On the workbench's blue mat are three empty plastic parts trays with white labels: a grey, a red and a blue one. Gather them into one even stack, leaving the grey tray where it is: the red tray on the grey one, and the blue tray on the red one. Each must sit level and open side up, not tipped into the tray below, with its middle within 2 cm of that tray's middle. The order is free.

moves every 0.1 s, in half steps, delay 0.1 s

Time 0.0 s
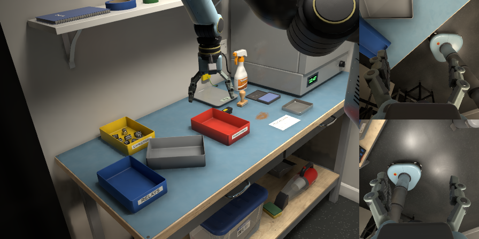C528 R683635509500600500600500496104e680604434 L515608483500600501600500496104e495492433

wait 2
L498498501502500501500
L494498506504500499500
L488498511507498498500
L485496516509498497500
R501498498 L480496519512496495500
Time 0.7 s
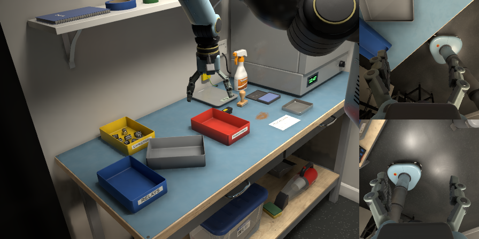C528 R683635509500600500600500496104e680604434 L513608486501600505600499497104e492494430

R501498498 L476496524516496496500
L471496527518496495500
L468496530521496494500
L463496531523494494500
L460498534525492495500
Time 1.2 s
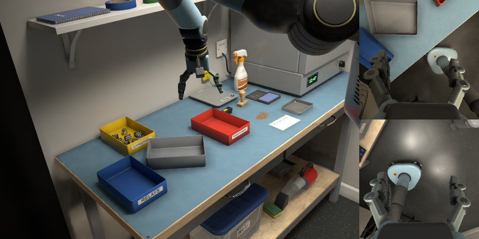C528 R683635509500600500600500496104e680604434 L506607492505598519600494500104e484501422

L458500535525490495500
L456504535527490494500
L454506534527490494500
L455512532529488494500
L456516533529486494500
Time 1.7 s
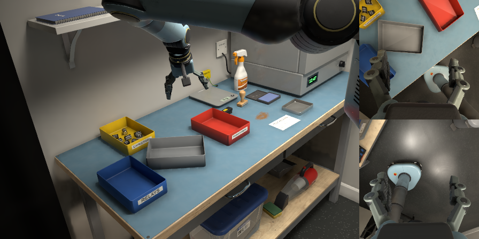C528 R683635509500600500600500496104e680604434 L493608501508590544599487507104e474522406

L463522533530484492500e487618448
L467528534530484492500
L473536534530484492500
L481540534528484492500
L494546534526482491500
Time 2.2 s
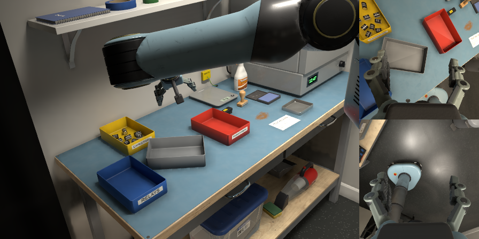C528 R683635509500600500600500496104e680604434 L486615509507577563597479515104e473547397

L508552536523482492500
L519554539521484492500
L533556542520484489500
L549556544520484489500
L564556549517486491500
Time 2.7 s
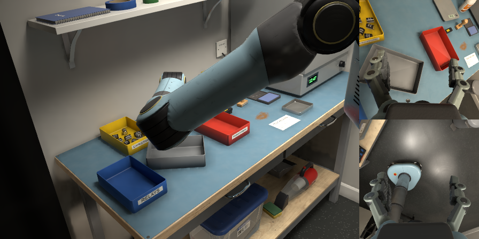C528 R683635509500600500600500496104e680604434 L490628519504564577591467523104e486579395

L578552553514490494500
L588552554509496499500
L594556556499504510500
L596562555488518526500
L590562549479530540500
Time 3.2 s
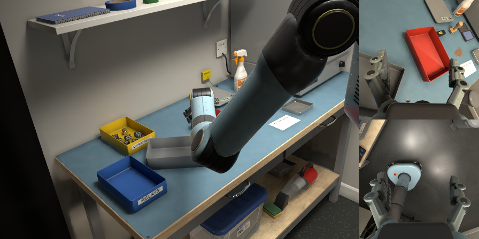C528 R683635509500600500600500496104e680604434 L510643533501558581591466523104e512604405

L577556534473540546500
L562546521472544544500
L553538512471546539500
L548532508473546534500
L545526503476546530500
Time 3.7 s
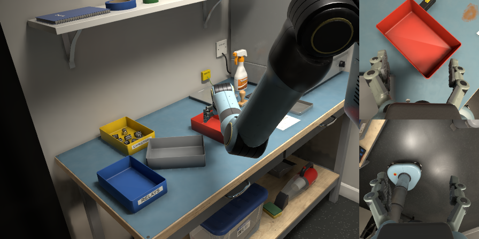C528 R683635509500600500600500496104e680604434 L528656540503576565599505490104e532608422

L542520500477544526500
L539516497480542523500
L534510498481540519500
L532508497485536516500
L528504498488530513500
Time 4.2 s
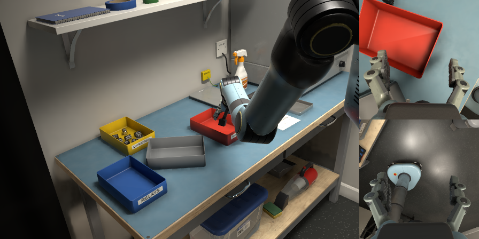C528 R683635509500600500600500496104e680604434 L539661540507588547584520449104e541605434

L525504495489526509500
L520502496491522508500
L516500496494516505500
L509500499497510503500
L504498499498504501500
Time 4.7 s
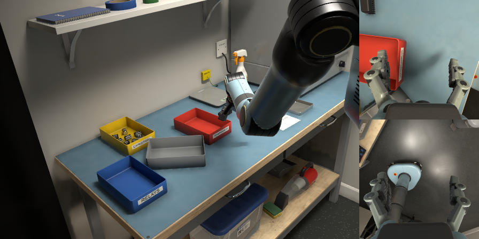C528 R683635509500600500600500496104e680604434 L543662540509591540573522435104e544603437

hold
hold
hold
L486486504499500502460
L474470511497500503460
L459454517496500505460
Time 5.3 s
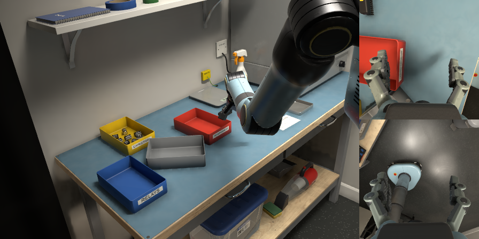C528 R683635509500600500600500496104e680604434 L543661540509592539572521434103e544603438

L452446519494500505460
L448442520494498505460
L452446519494498505471
L462458515496500505500
L474470511497500503500
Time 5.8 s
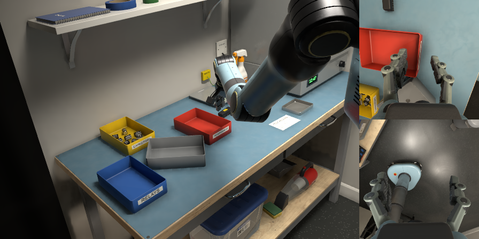C528 R683635509500600500600500496104e680604434 L531648545504594535572521434040e538596445

L486484504
L495492503499500502500
hold
hold
L501500498
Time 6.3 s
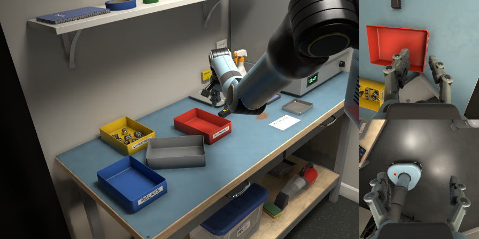C528 R683635509500600500600500496104e680604434 L528644546503594534571522433039e537593448

R500508500e500510500 L501510498e501510498
R500526500e500526500 L501526498e500526500
R501544498e501542498 L501544498e500540500
R501552498e499548496 L500552500e500546500
R500554500e499548498 L500554500e500546500
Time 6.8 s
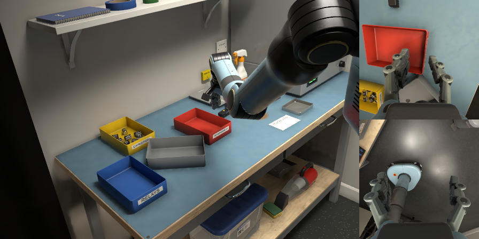C528 R683642509500600500600500496104e680611434 L528651546503594533571522433039e537599448

R500548500e500546500 L500548500e500546500
R500542500e500546500 L500542500e498546499
R501530498e499544502 L500530500e498546499
R501516498e499528502 Le498530499
L501502498
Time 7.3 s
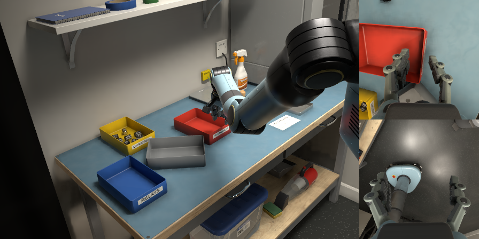C528 R683652509500600500600500496104e680620434 L528662546503594534571522433039e537609448

hold
hold
hold
L500516500
L500530500
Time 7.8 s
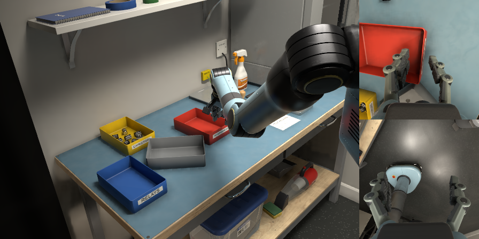C528 R683653509500600500600500496104e680621434 L528662546503594534571522433039e537610448

L502544501
L502550501
L502550501
L500544500
L500534500
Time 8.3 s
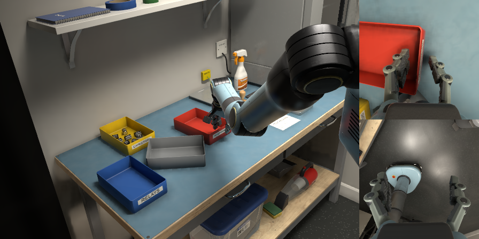C528 R683653509500600500600500496104e680621434 L528674547503594533571522433039e539609450

L501524498
L501512498
hold
hold
hold
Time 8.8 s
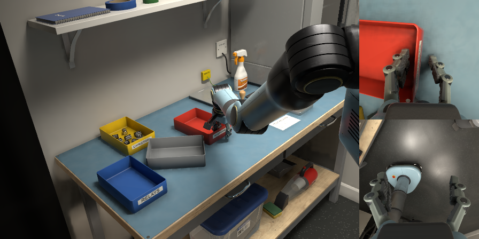C528 R683653509500600500600500496104e680621434 L528678547503594534571522433039e539609450

L500498500500500500460
hold
hold
L501500498
hold
hold
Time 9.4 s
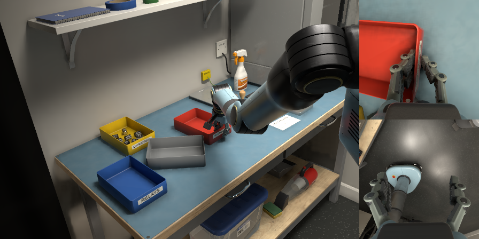C528 R683653509500600500600500496104e680621434 L528678547503594534571522433004e539609450

hold
hold
L501490498
L499472498
L498448499500496500500
L498424499502488501500
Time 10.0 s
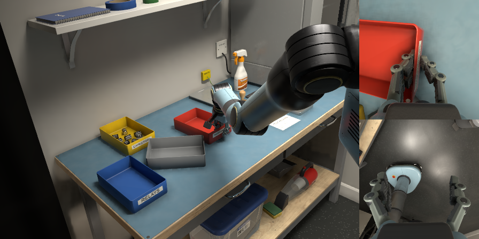C528 R683653509500600500600500496104e680621434 L528675546503594533571522433003e538610449

L499406498502478501500
L495396494502470501500
L490390486500466500500
L482390476499464502500
L471402460499464502500
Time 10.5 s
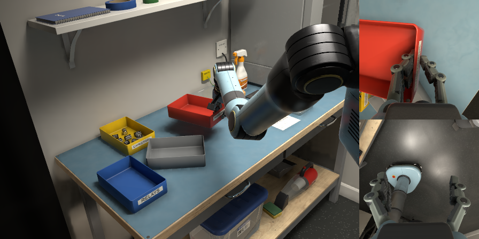C528 R683653509500600500600500496104e680621434 L527653545496594534583522449003e537612447

L458422439499464502500
L447452421499462502500
L440478410499462502500
L442512411500464500500
L449544421499464502500
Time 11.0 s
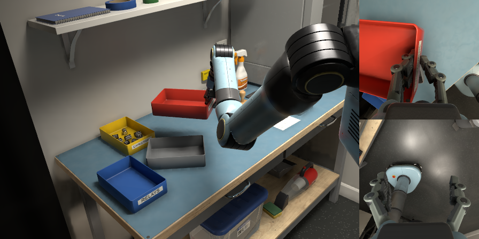C528 R683653509500600500600500496104e680621434 L516637529484594531595523479003e527615438

L463570443499464502500
R500500500 L480584469499468502500
L493578489499476502500
L499560498
L501536498
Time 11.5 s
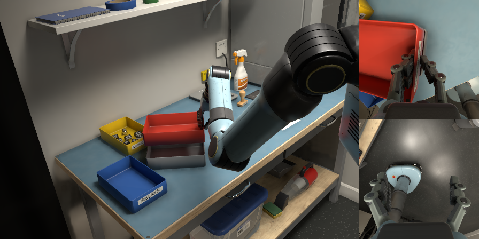C528 R683653509500600500600500496104e680621434 L508653517476594525597523507003e523620426

hold
hold
hold
hold
hold
hold
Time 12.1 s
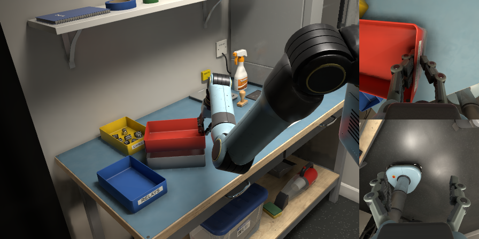C528 R683653509500600500600500496104e680621434 L508658517475594525597524508003e524622425

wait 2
L499510502
L497522503501500502500
L497526503
L499520502
L500516500499500502500
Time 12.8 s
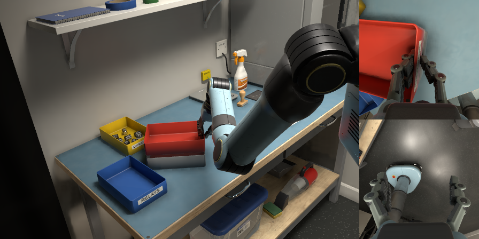C528 R683653509500600500600500496104e680621434 L508662517475593525597524508003e525622424

L501512498
hold
hold
hold
L500498500500500500534
hold
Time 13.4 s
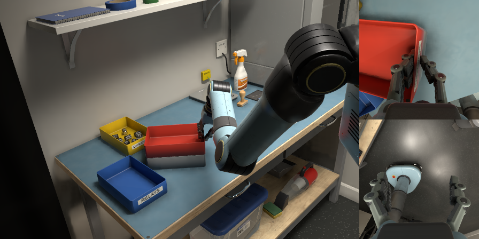C528 R683653509500600500600500496104e680621434 L508665517474593525597525508003e526622424

hold
hold
hold
hold
hold
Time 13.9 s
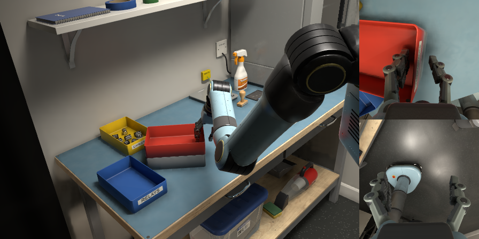C528 R683653509500600500600500496104e680621434 L508664518474593525597525508040e526622424

hold
R500494500 L501496498
R500482500e500484500 L501484498e498484499
R500466500e500466500 L498466499e500466500
R500452500e500454500 L498450499e498454501
R501446498e499454502 L501446498e498454501
R501448498e499456502 L501448498e498456499
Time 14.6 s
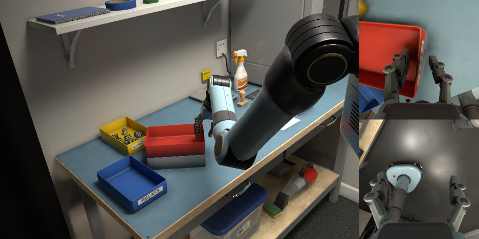C528 R683647509500600500600500496104e680616434 L508658518474593525597525508040e526617424

R500452500e500456500 L500452500e500456500
R500458500e500456500 L500456500e500456500
R500458500e500456500 L500458500e502456501
R501460498e501458498 L500460500e502456501
R501466498e499458496 L500468500e502458499
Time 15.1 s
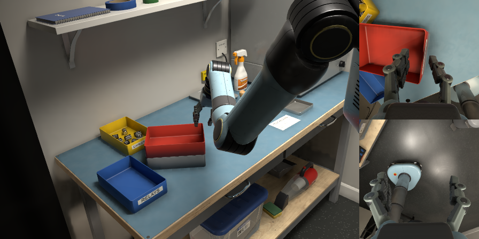C528 R683634509500600500600500496104e680604435 L508646517474593525597525508040e525606425

R501482498e499472496 L500482500e502472499
L501494498
hold
hold
hold
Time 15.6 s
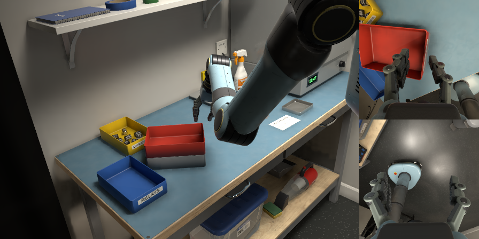C528 R683630509500600500600500496104e680599434 L508642517474593525597525508040e526600424

L487504479498508501500
L472512460493516502500
L457520436488524505500
L446524423486528506500
L439528412484532505500
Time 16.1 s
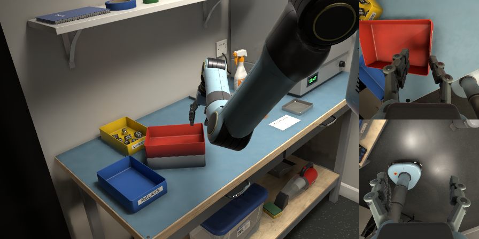C528 R683630509500600500600500496104e680599434 L502645508475594523596527494040e517599414

L438528410482534505500
R500498500 L436528407481534507500
L436528407481534507500
L436528407481534507500
L438528410482534505500
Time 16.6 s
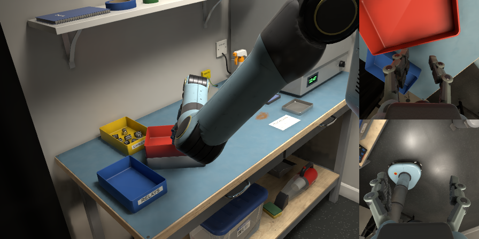C528 R683630509500600500600500496104e680599434 L487652488475595516589529465040e502592399

L436528407482534505500
L436528409481534507500
L440526415481532507500
L448522423484528505500
L458516439488522505500
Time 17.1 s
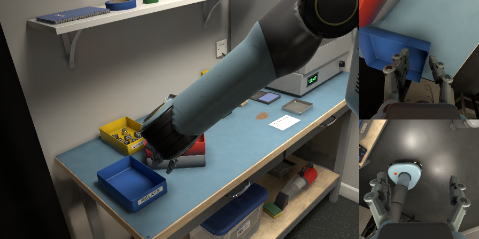C528 R683630509500600500600500496104e680599434 L471659465473596509572526436040e488578385

L469512457491514503500
L484506478496508501500
hold
hold
hold
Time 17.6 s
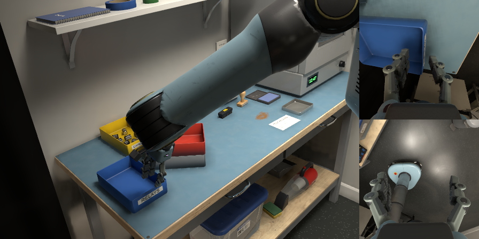C528 R683630509500600500600500496104e680599434 L464662456472596506563523426040e484571381

L503520497
L503542497498498499500
L503560497
L502562499
L502554499
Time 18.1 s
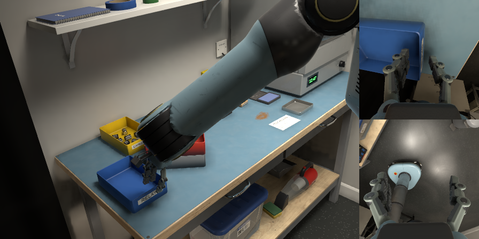C528 R683630509500600500600500496104e680599434 L465671455473596504564522426040e491582382

L502538499
L502520499
hold
L500500500
hold
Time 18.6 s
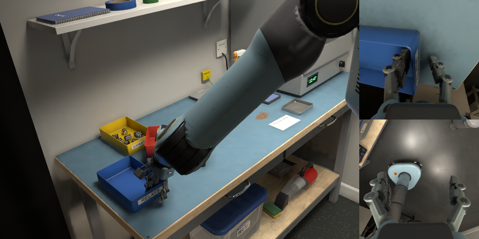C528 R683630509500600500600500496104e680599434 L465678455472596505564522426040e495586383

hold
hold
L500500500500500500460
hold
hold
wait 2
